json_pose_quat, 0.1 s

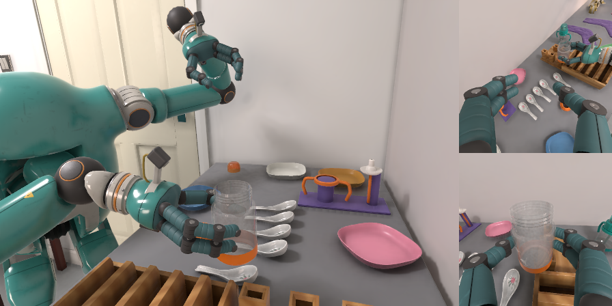R 589 178 167, 74 63 -25, 65 -76 1, 55, tips 0 -38 145, 12 33 146, -12 34 147. L 365 348 363, 79 -7 -60, -27 -93 -26, 56, tips 0 37 146, 12 -36 146, -12 -36 146. Base. Camera 858 -26 368, -76 59 -28, 62 78 -5
{"right": {"position": [0.589, 0.178, 0.167], "rotation": [0.208, -0.740, -0.276, -0.577], "gripper": 0.055, "thumb": [0.000, -0.038, 0.145], "index": [0.012, 0.033, 0.146], "middle": [-0.012, 0.034, 0.147]}, "left": {"position": [0.365, 0.348, 0.363], "rotation": [0.056, -0.876, 0.184, -0.442], "gripper": 0.056, "thumb": [0.000, 0.037, 0.146], "index": [0.012, -0.036, 0.146], "middle": [-0.012, -0.036, 0.146]}, "base": [0.000, 0.000, 0.000]}

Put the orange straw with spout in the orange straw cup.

{"right": {"gripper": 0.040, "thumb": [0.000, -0.004, 0.134], "index": [0.012, 0.005, 0.138], "middle": [-0.012, 0.007, 0.139]}, "left": {"index": [0.012, -0.036, 0.147], "middle": [-0.012, -0.036, 0.147]}, "base": [0.002, 0.016, -0.024]}
